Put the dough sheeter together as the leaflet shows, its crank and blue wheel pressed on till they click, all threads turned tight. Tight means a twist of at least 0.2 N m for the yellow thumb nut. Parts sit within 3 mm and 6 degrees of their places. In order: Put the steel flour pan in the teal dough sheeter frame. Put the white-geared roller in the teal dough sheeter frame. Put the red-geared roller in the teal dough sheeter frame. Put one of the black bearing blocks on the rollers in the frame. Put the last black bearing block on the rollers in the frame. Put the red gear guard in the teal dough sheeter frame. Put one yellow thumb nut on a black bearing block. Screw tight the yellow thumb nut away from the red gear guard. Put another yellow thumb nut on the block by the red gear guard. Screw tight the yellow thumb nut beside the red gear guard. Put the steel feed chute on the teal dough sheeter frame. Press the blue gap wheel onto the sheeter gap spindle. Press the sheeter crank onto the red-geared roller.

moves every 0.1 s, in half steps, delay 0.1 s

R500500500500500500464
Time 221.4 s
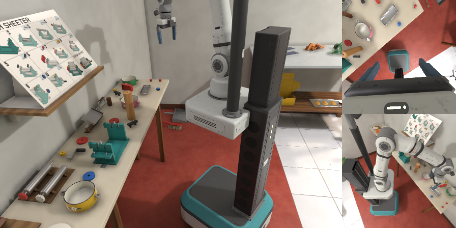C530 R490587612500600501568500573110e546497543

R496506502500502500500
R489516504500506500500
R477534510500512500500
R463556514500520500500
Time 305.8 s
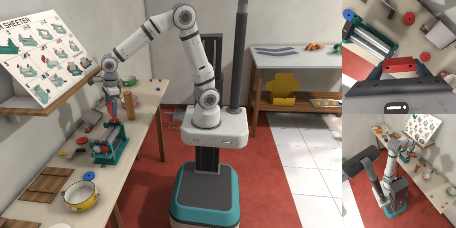C530 R418637498485599498445493583084e510538516

R493492368508438491500
R489492370506440489500
R486496373504442488500
R484502382503446490500
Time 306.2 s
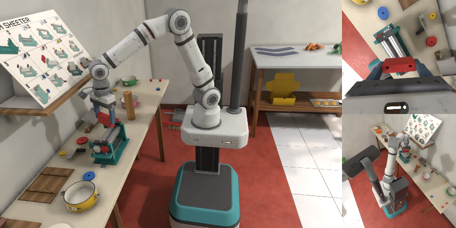C530 R417635471492600499415494552084e502542507

R486514399502454491500
R489526422501464493500
R493530451501476496500
R496528476500488497500
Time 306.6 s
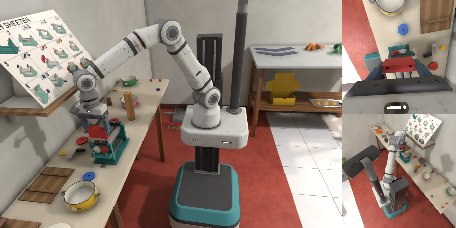C530 R415638450499600500402499522084e492549495

R498520493
hold
hold
R502498501
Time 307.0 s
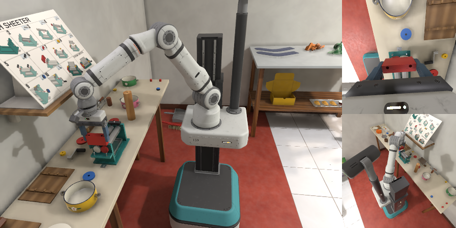C530 R414642447500600500401500516084e489552493

hold
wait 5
R497508500
R496518502499500502500
R496532502
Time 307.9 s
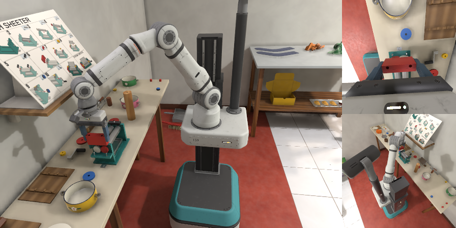C530 R414642447500600500401500517084e489552493

R499538502
R500542500
R500540500
R500530500
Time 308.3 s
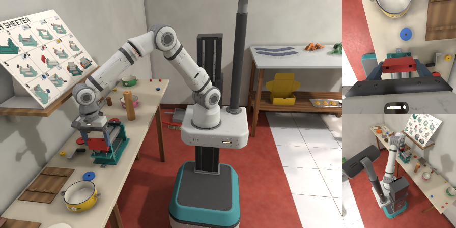C530 R413650448500600500401500517084e487553492

R500522500
R500518500
R499520502
R499514502
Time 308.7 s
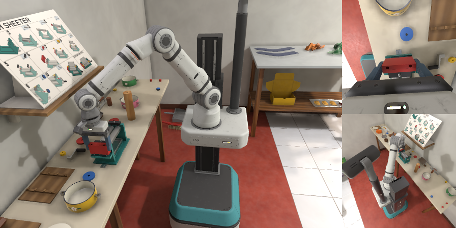C530 R414655448500600500401500517084e485555491

R499510502
hold
hold
R500500500
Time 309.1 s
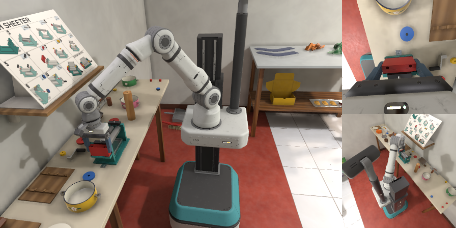C530 R414657448499600500401499517084e485555491

hold
hold
hold
R500500500500500500514
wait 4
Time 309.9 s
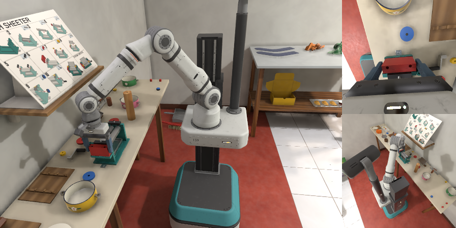C530 R414657448499600500401499517095e485555491

hold
R500496500
R498490499
R498478499
R500466500
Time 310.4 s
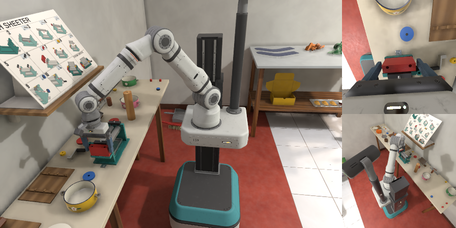C530 R413656448499600500401499517098e486555491

R502460501
R502468501
R500480500
hold
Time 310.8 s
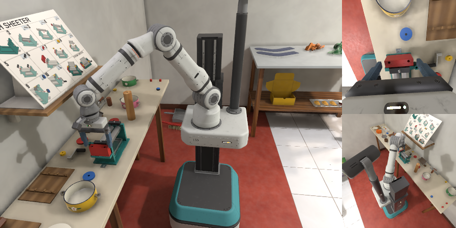C530 R414649448499600500401499517098e487553492

hold
R500500500
hold
R500498500500500500460
R500490500500500500460
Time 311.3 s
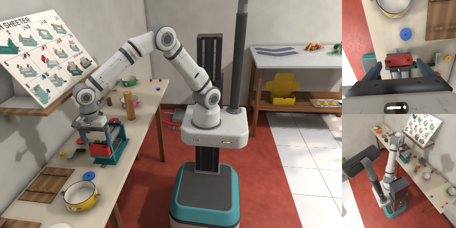C530 R413648448499600500401499517098e488553492

R500478503500500500460
R499466517500504503460
R498460537499508504464
R496464572499516507500
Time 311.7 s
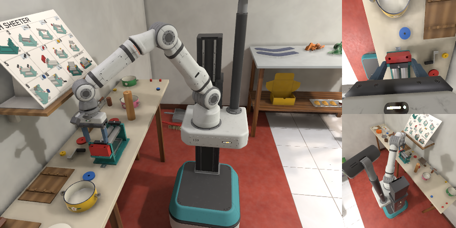C530 R413643451498600500402498519060e490550495

R493476605498524512500
R493492630497532516500
R494500641496534517500
R494506644496534517500
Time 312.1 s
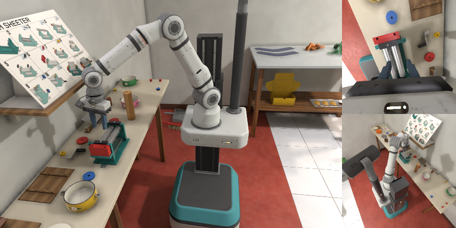C530 R412640471490599499407491535042e496545503

R494508644496534517500
R493510646495534516500
R493510646493534515500
R492510645493532515500
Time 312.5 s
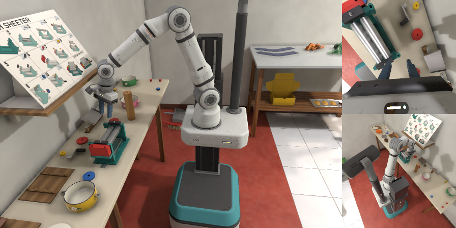C530 R411642504477597498421482559042e506540517

R492512645493532512500
R489514645492532509500
R486516645491534508500
R482518644492534507500
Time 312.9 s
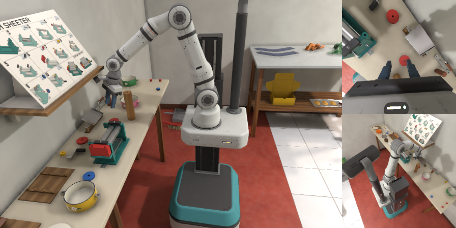C530 R409644529470595499435481574042e507539523

R479518645492532504500
R473520645492532501500
R472522644493532499500
R472524644494530498500
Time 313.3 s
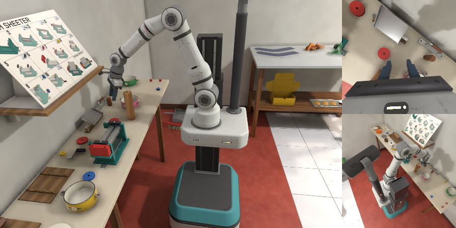C530 R405648558468595499454485588042e501542533

R470524643493530497500
R470526643493532497500
R470526643494532498500
R470526643494532498500
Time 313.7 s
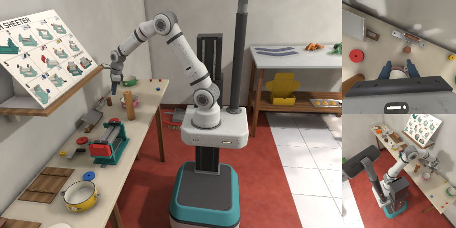C530 R399653590470595501476491597042e488551549

R470526643494530498500
R470526643493532499500
R471526641494532501500
R473526635496530499500
